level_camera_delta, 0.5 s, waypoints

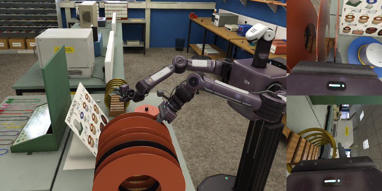R -179 678 1474, -76 10 64, -15 -99 -1, 24. L 52 590 903, -64 77 -7, -8 3 100, 2. Base. Camera 1680, 1 44 90, 100 -2 0

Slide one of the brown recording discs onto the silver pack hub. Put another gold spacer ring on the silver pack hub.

R501500499500500500476 L500500500500500500498 B500500500
